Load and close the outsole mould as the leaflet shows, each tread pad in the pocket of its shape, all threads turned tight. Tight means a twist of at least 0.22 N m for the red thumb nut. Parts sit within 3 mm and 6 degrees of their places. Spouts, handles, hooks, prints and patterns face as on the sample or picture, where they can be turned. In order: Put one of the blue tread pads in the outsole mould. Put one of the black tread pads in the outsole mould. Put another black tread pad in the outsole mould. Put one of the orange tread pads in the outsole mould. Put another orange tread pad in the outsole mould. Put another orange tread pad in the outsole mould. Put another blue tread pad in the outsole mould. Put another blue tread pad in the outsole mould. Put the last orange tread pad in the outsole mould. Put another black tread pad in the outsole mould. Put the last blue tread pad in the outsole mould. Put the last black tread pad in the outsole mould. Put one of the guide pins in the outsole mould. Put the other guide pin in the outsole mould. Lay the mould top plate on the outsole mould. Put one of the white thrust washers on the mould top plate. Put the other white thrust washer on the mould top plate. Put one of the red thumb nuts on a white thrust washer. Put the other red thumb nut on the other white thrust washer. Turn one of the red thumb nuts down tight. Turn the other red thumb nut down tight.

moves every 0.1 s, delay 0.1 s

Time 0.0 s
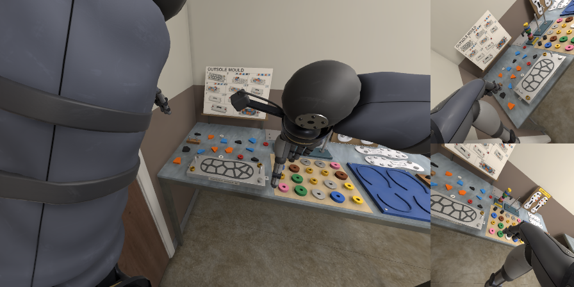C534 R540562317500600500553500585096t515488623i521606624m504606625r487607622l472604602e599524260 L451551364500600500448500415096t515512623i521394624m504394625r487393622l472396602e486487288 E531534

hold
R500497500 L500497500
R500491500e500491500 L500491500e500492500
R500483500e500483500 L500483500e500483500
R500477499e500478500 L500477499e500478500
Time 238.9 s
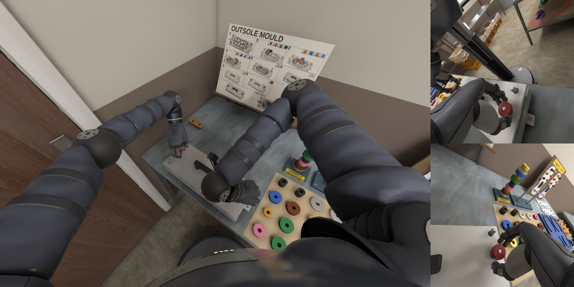C552 R525638296500600500596500527039t515520624i524574626m507573625r490540566l479539559e556560332 L459638346500600500484500599026t516474624i524433625m507433626r490457556l478458551e432572301 E486552

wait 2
Rt500505500i500494500m500495500 Lt499496499i500502499m500502499
L500499500t501500500i500500501m500501500
Ri500494500m500494500 Lt500502500i500498500m500498500
R500500500500501500500t500504500i500499500m500494500 L500499500500498500500t500503500i500497500m500497500
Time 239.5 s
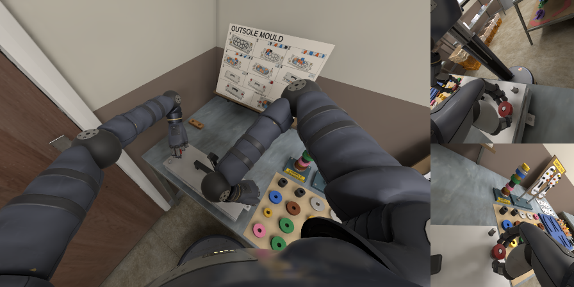C552 R525638296500600500596500527032t515523624i524570626m507570626r490540566l479539559e556560332 L459638346500600500484500599027t516475624i524432625m507433626r490457556l478458551e432572301 E486552

Rt500501500m500494500 L499498500500492500500t500504500i500496500m500496500
R500500500500502500500i499497499m500499499 L499498499500485500500t500504500i500496500m500494500r500501502l500501501
R499500500500508500500t500505499i499495499m500498498r500500499l500500499 L499499499500470500500t499503500m500496500r500500504l501502505e472502493
R499500500500517500500t501509498i499495499m499497498r500500497l500500497 L500500500500457500500r500501504l500501503
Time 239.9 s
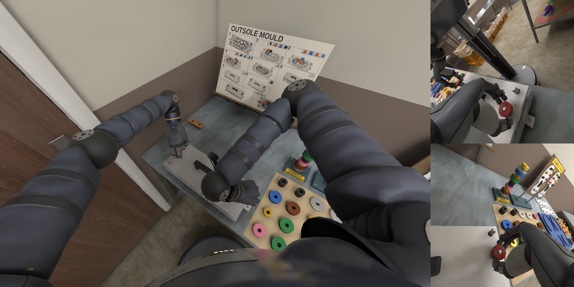C552 R525638296500600500597500525029t515524625i524569626m507567626r490540566l479539559e556560332 L459638346500600500472500596035t516479624i524428626m507428626r490457556l478458551e429573301 E486552

R500500500500534500500l501500497 L499500500501451499500r500503504l501501506
R500500500500549500500i500495499m500495499r500500497e528505497 L499499499501449499500r500502504l500501504e446508476
R500500500500556500500r500500497l501501498 L499499499500448499500r500501505
R500500500500557501500l500500498 L500499499500449499500
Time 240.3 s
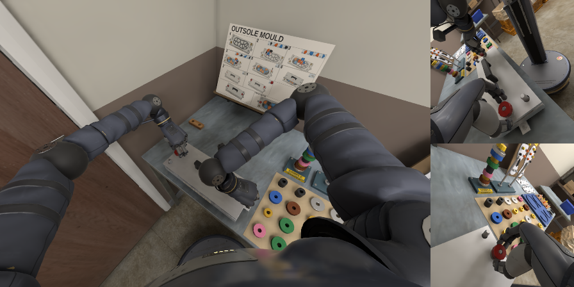C552 R525639296500600500598500478027t515525624i524568625m506567625r490540563l479539557e564562331 L459638346499600500418499557039t515480624i524427625m507426626r490460562l478460557e410576293 E486552

R501500501500557501500t502509498r500500497l500500498e545504489 L501500499500449499500r500500502l501500501e458501469
R501500501500556500500t502510498i499495499m499495498r500500497l500500498 L501499500501450499500r500500501
R501500500500551500500t502511498i499494499l500501498 L500499499501455499500
R501500500500546501500t503512498m499494498r500501498l500501498e541499482 L501499499500460499500
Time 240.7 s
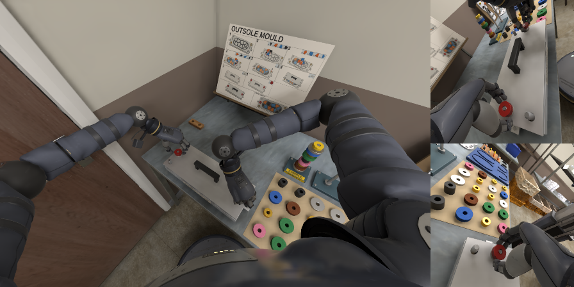C552 R525639297500600500548500412027t514525624i524567625m507567625r490540560l479540554e582564326 L459638346499600500401499486039t515480624i524427625m507426626r490460565l479461559e392576281 E486552

R502500500500542501500t503512497m500495498l500501498 L501500499500462499500
R502500500500541500500r500501498 L501500499500463500500e492508488
R501500499500541500500 L501500499500464500500e499529485
R501500499501544500500 L501500500500460500500e507542485
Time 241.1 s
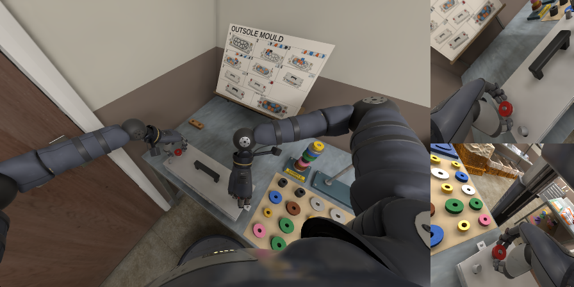C552 R525639297500600500484500401027t514525624i524567626m506567625r491541557l479541552e598564318 L459638345500600500424500434039t515480624i524427625m507426626r490460566l479461559e385575275 E486552

R502500499501550501500r499501499l500501499 L500500500500454500500e514540491
R502500498501552501500 L500500500500452500500
R502500498501549501500 L500501501501456500500
R501500498500543501500r500502500 L501502501500461501500
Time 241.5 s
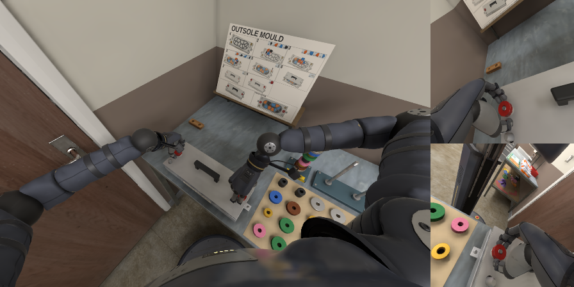C552 R526639297500600500429501429027t515526624i524567626m506567625r490541556l478542551e615562304 L459638345500600499470500405039t515480624i524427625m507426626r490460566l479461559e390590271 E486552

R500500498500527501500 L500502500500475501500
R500499498500510500500 L500501500500490501500
L499501500
hold
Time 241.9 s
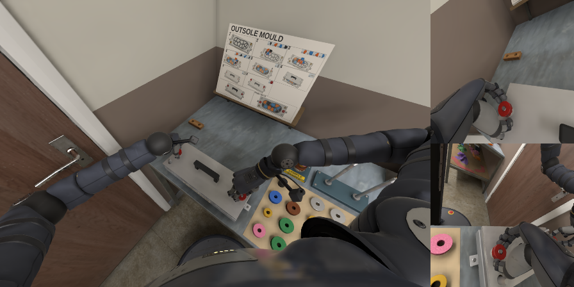C552 R525639297500600500403500474027t514526624i524567626m506567625r490543556l478542551e621562296 L459638345500600501516501401039t515480624i524427625m507426626r490460566l479461559e396596273 E486552

Rt503509498i499495498m500495498 Lt500497500i500504500m500504500
Rt501504500i500498500m500498500 Lt500495500i500505500m500506500
Rt500499500i500501500m500501500 Li500505500
Rt500498500i500502500m500502500 L500500499500501500500t500496500i500505500m500506500
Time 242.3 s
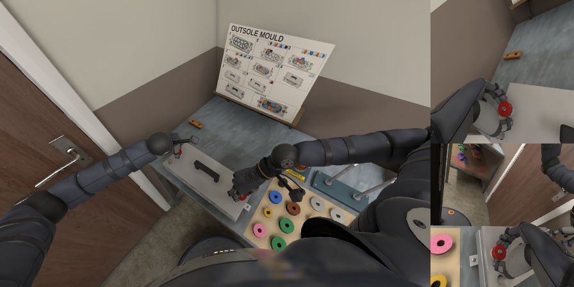C552 R525639297500600500404500474027t514525624i524567626m506567625r490543556l478542551e621562296 L459638345500600500516500401034t515478624i524430625m507429626r490460566l479461559e397596273 E486552

R501499498501498500500t500497500i500504500m500504500 Lt500496500i500501500m500501499
R501498499501492500500t500496500i500505500m500505500 L500500499t500496500
R500498499500485500500t501497500i500506500m500505500r500500503l500499501 L500500499499502500500t500499500i499503500m500503499
R499499501500471500500i499503500r500498506l501498505 L500500500500507500500t500497499i499506499m499506499r500500499
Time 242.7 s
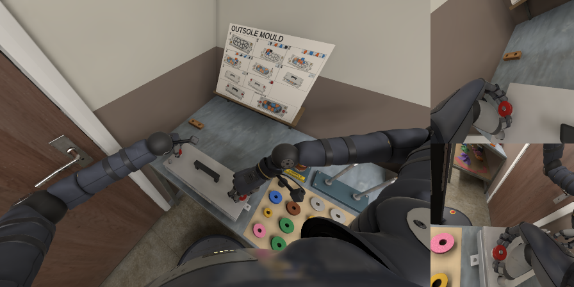C552 R526638296500600501405500469034t514522624i524571626m506571626r490543556l478542551e621562296 L459638345500600500515500401028t515474624i524431626m507430626r490460566l479461559e397596274 E486552

R499500501500456499500m500501500r500499504l500498504e474501532 L500500500500514500500t500493498i499509498m499509498r500500497l500500497
R499500500500449499500r500498505l501498506 L500500499500530500500t501490498
R499500500500448500500r500498503e460502537 L500500499499545500500t500490498r500500497
R499499499500452500500r500498503l501499504 L500500498499549500500r500500497l501499498e477467499
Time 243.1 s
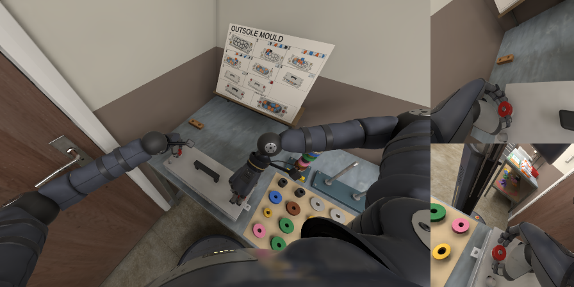C552 R526638296500600501437501422039t515520624i524574626m506574625r490542561l478540555e611563308 L459638345499600500491500400026t515474624i524433626m506433626r490460563l479461557e392593271 E486552

R500499500500456499500r500500502l500500502 L500500498500546499500l501499498e482456508
R500500500500459499500r500500502 L500500498500542499500r500500497l501499498e490456513
R500500500500462500500 L499500499500539499500r500500497l500500498e499471513
R500500500500465500500 L499500499500537500500
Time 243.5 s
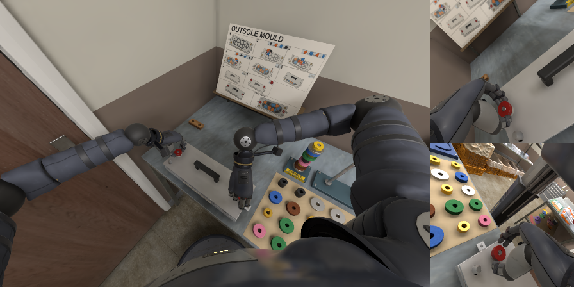C552 R526638296500600500492500400039t515520624i523574626m506574625r490540565l479539559e595563320 L459639345499600500436499423026t515474624i524433626m506433626r490460561l479460555e385577274 E486552

R499500499500464499500 L499500499500538500500r500499497l500500498
R499500499500461499500 L499500500500541500500
R499500500500458500500e465496513 L499500500500545499500
R500500500500454500500 L499500500499549500500m501505498r500499499l500499499
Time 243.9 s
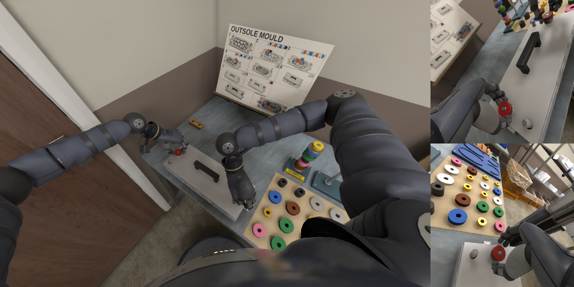C552 R525638297500600500552500415039t515520624i523574626m506574625r490540566l479539559e581564327 L459639346499600500403499477026t515474624i524433626m506433626r490459557l479460552e390576280 E486552

R500500499501450500500 L500500500499552500500
R499500499501449500500 L500500500500554500500r499499499e548493532
R499500499500449499500 L500500500501554500500t500494499i499505499m500504499r499498499
R500501499500449499500e467491504 L500500500500554501500t500492498m500505499
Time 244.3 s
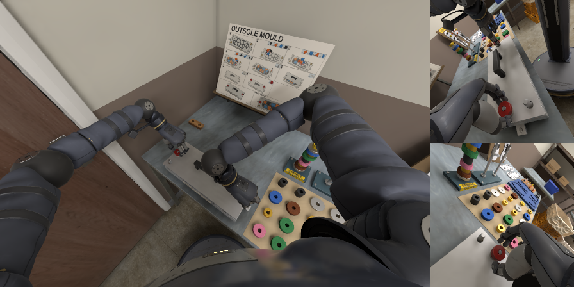C552 R525638296499600501596501471039t515520624i523574626m506574625r490540566l479539559e565562331 L459639346500600500413500549026t515474624i524433626m507433625r490458556l478459551e407577292 E486552

R500502499500452500500 L500500500500551501500i499506499
R500501500500470500500 L500500500500532501500t500490497
R500501499500489500500 L500500500500512501500t500489497i499507498m500506498
L499500500i499506498m500505498
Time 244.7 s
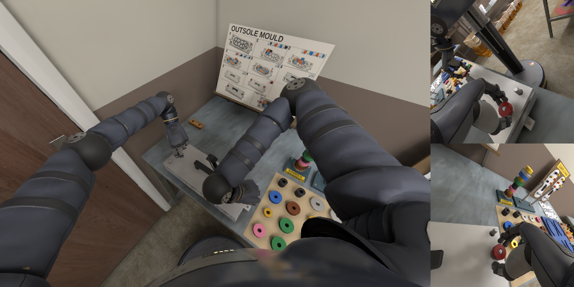C552 R525639296500600500594500534039t515520624i523574626m506574625r490540566l479539559e554559332 L459638346500600500462500593026t515475624i524433626m507433626r490457556l478458551e426573300 E486552

hold
Rt500504500i500495500m500495500 Lt500492498i499504499m500504499
R500500500500501500500i500494500 Lt500497500i500502500m500501500
Rt500504500i500494500m500495500 L500499500500499500500t500501500i500499500m500499500
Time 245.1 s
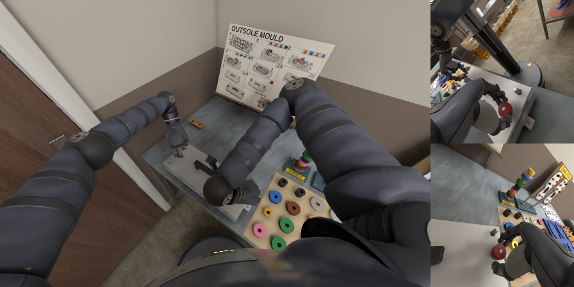C552 R525639296500600500593500536038t515521624i523573626m506573626r490540566l479539559e554559332 L459639346500600500464500593026t515474624i524433625m507433626r490457556l478458551e427573300 E486552

R500499500500501500500t500504500i500493500m500494500 Lt500502500i500498500m500498500
Ri500498499 L500499500500498500500t501503500i500497500m500497500
R500500500500501500500t500499500i500497499m500499499 L500499500500494500500t501504500i500496500m500496500
R499500499500502500500t500504499i500496499m500498499 L499498500500487500500t500504500i500495500m500494500r500502504l500501502
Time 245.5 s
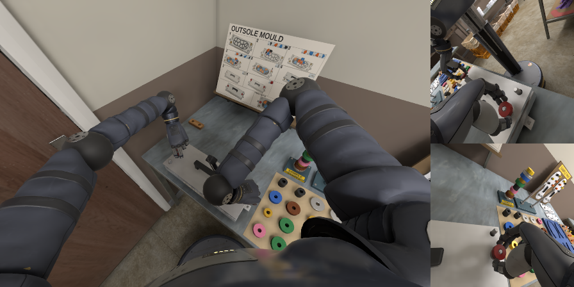C552 R525639296500600500594500535029t515524624i524568626m506567626r490540566l479539559e554559332 L459638346500600500462500593030t515477624i524431626m507431626r490457556l478458551e427573300 E486552

R499500499500508500500t501509498i499494499m500496498r500500497l500501498 L499499499500473500500t500502500m500496499r500501503l501502505e471502490
R499500500500516500500t501512497i499493498m500495498l501500497 L499500499500461500500r500502507l500501504
R499500500500531500500r500500497l501501497 L499500499500455499500r500500504
R500500500500546500500t502511498i499493498m499494498r500500497l501501498 L499500499501454499500r500500504l500500502e451505474
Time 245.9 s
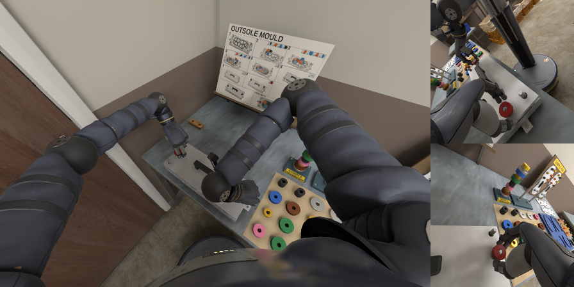C552 R525639296500600500597500523027t514525624i524567626m507567625r490540564l479540558e556560332 L459638346499600500432500573039t515480624i524426626m507426625r490458560l478460555e416575296 E486552

R500500500500553500500i499492498r500500497l501500498 L500499499501454500500r500500502
R500500500500554500500l500500498 L500499499500454499500r500500502
R501500500500553501500r500500497l500500498e540503492 L500500499500454499500r500500502l500500502
R501500500500553501500 L500500499500454499500r500500502
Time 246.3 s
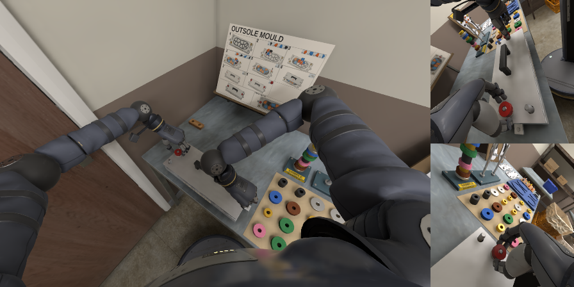C552 R525639297500600501588500452027t515525624i524567625m506567625r490540560l479540555e569563330 L459638346499600500401499514039t515480624i524426626m507426625r490459564l478460557e397577285 E486552

R501499500500549500500i499493499r500501497l500501498 L501500499500458499500
R501500500500545500500 L501499499500461500500r500501501l501500501e482488486
R501500500500543501500 L501500499500463500500e488492490
R501500500500543501500t503512497r499501499l500501498 L501500499500464499500e493510488
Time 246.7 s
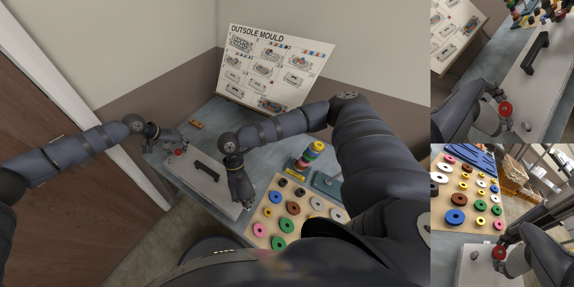C552 R525639297501600501532500405027t514525624i524566626m506566625r491541557l479541552e586564325 L459638346499600500412499452039t515480624i524426626m507426625r490459566l478460559e387574277 E486552

R501500500500543501500 L501501499500463499500l500501501e500530486
R501500499500547500500 L500500500500459500500e507535489
R501500499500551500500t504512497r500502499 L500499501500455501500
R501500499500553501500e541495464 L500499501501454501500
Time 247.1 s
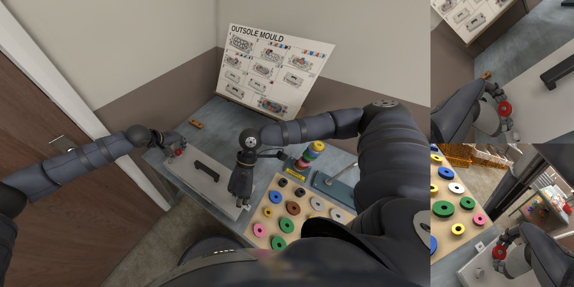C552 R525639297500600500476500403027t514525624i524566626m506566625r490541556l478542551e603564315 L459638345500600499444500417039t515480624i524426626m507426625r490460566l478461559e386583272 E486552

R502500499501552501500 L501500501501454500500l501500500
R501500498501548501500 L500501500500458500500
R501500498500544500500 L500502500499462501500
R501500498500534500500e517505475 L500503500499470501500
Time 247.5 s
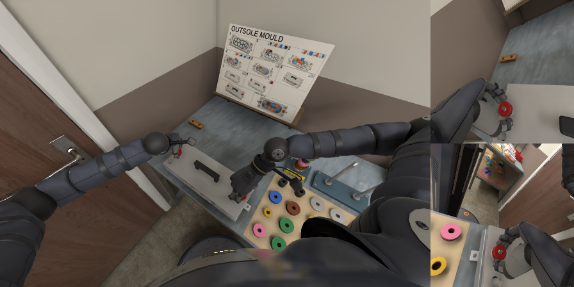C552 R525639297500600500415501448026t515525624i524567626m506567625r490543556l478542551e618562300 L459638345501600501506500400039t515480624i524426626m507426625r490460566l479461560e395592275 E486552

R501500498501517501500 L500502500500484501500
hold
hold
R500500498500499499500
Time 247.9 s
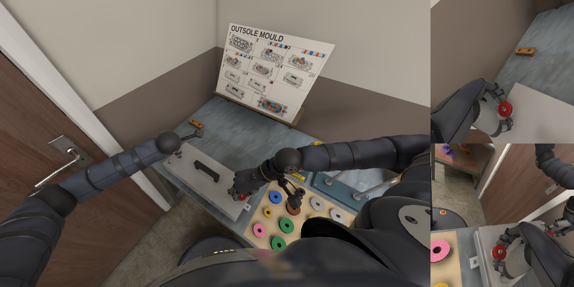C552 R526639297499600500401499486027t515526624i524567626m506567625r490543556l478542551e623563293 L459638346500600501540501408039t515480624i524426626m507426625r490460566l479461560e401595277 E486552

hold
hold
Rt502506499i499496499m500497499 Lt500495500i500506500m500505500
R500499498t500501500i500499500m500499500
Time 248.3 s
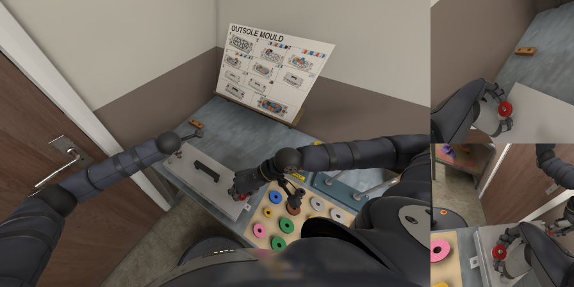C552 R526639297500600500401500485027t515526624i524567626m506567625r490543556l478542551e623563293 L459638345500600500540500408039t515480624i524426626m507426625r490460566l479461560e401595277 E486552

Rt500499500i500501500m500501500 L500500499500501500500i500506500
R500499499500497500500t500498500i500503500m500503500 Lt500496500i500506500m500505500
R500498499500491500500t500496500i500504500m500504500 Li499501500
R500498500501483500500t501495500i500508500m500506500r500499502l500499501 L501500500499502500500t499496500m499500500
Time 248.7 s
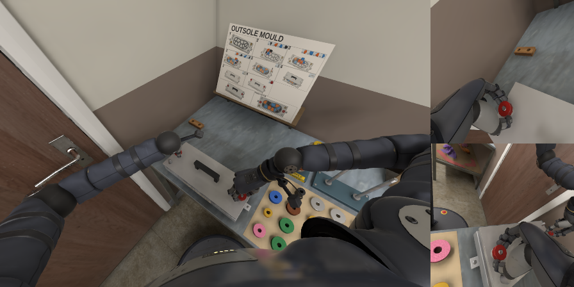C552 R526638296500600500401500484030t514524624i524568626m506569626r490543556l478542551e623563293 L459638345500600501539500408029t516475624i524431626m507431625r490460566l479461560e401595277 E486552

R500499500501471500500i500505500m500504500r500498504l500499503 L501500500499507500500t500497499i499505499m500501499
R500500500500459499500t501499500r500497505l501498506 L500500500500512500500t500494498i499508498m500503498r500500497l500500498e489493496
R499500501500451499500i499500499r500499506l500499504 L499500500500526500500t501494498m500504498l501500497
R499500500500447500500 L500500499500542500500m500504499r500500497
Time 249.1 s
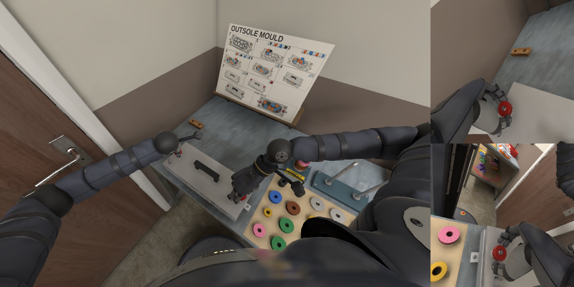C552 R526638297500600501416501446040t515519624i524575626m506574626r490541559l478540553e618564301 L459638346500600500530500405027t515474624i524432626m506431625r490460566l479461559e399594277 E486552

R499499499500448500500r500500504l500500502 L500500499500549499500t501493499r500500497l501499497e470478486
R499499500500451500500m501500500r500500502 L500500498500549499500t501491499r500500497e475471493
R500500500500454499500r500500502 L500500498500546500500t501490498i500507498m500504499l500500498
R500501500500458499500i500499500r500500502l500500502 L500500499500542500500i499508498r500500497l500500498
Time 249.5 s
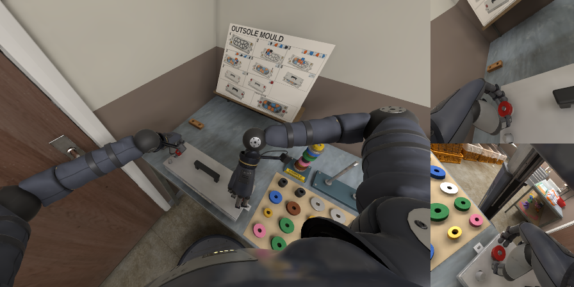C552 R526638297499600501476501403039t515520624i523574625m506574626r490540564l478540557e603567315 L459639346499600500465500406026t515473624i524432626m506432625r490460562l479460556e388585273 E486552

R500500500500462499500e464499520 L500500499500539499500l500500498
R500500500500463500500 L499500499500538499500r500499497l500499498
R500501500500462500500l501500501 L499500500500538500500
R499503499500462499500 L500500500500539500500
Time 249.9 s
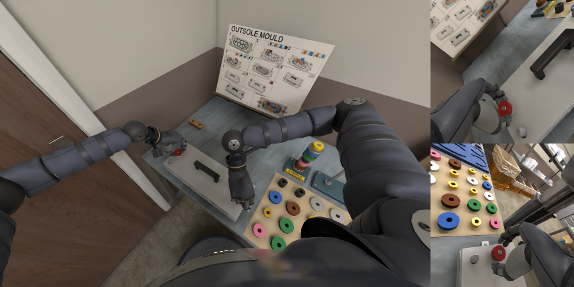C552 R525638297500600500535500406039t515520624i523573625m507574626r490540566l478540559e587567323 L459639345500600500419500442026t515473624i524432626m506432625r490460559l479460553e386578274 E486552

R499502499500473499500l501499501 L500500500500544500500r500499498l500499498
R500500499500489500500 L500500500500550500500
L500500500500553500500
R501500500 L500500500500554500500r499498499
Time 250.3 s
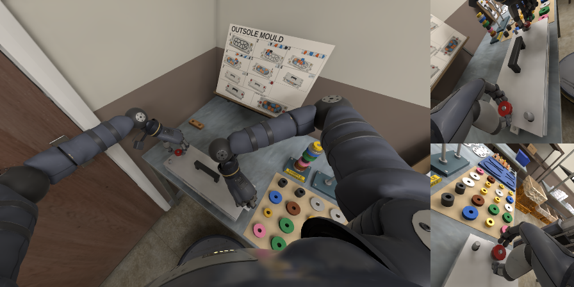C552 R525639296500600500568500426039t515520624i523573625m507574626r490540566l479539560e578568327 L459639346500600500400500502026t515473624i524432626m506432625r490459557l478459551e396580283 E486552

L500500499500555501500e550487534
R499500500e498498501 L500500499500555501500
Re498497501 L500500500500554501500
L500500500500553501500
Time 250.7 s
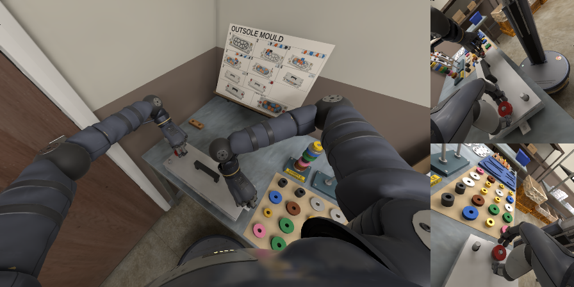C552 R525639296500600500567500426039t515520624i523573625m507574626r490540566l479539560e578567327 L459639346500600500432500574026t515474624i523433625m506433625r490457556l478459551e416576296 E486552

L500500500500539501500
hold
L499500500500504500500
Lt498489497
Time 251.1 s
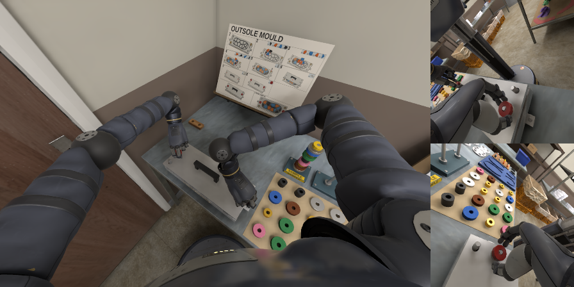C552 R525639297500600500567500426039t515520624i523573625m507574626r490540566l479539560e577567327 L459639346500600500480500598026t516474624i524433625m506433625r490457556l478459551e431573301 E486552

hold
hold
hold
Rt500504500i500496500m500494499 Lt500493498i500504499m500502499
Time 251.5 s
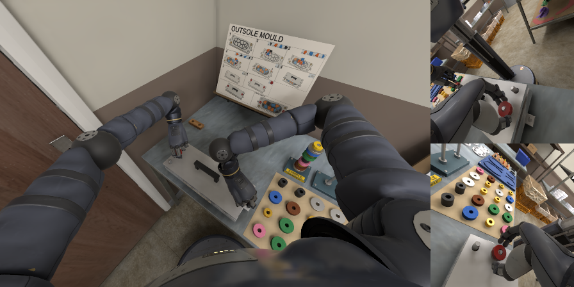C552 R525639297500600500567500426039t515520624i523573625m507574626r490540566l479539560e578567327 L459639346500600500480500598026t515474624i524433625m506433625r490457556l478459551e431573301 E486552

L500499499t500498500i500501500m500501500
Rt500504500i500496500m500494500 L500499500500499500500t500501500i500499500m500499500
R500500500500501500500t500503500i500496500m500496500 L500499500500498500500t500502500i500497500m500497500
Rt500503500i500496500m500499500 L500498500500492500500t500503500i500496500m500496500
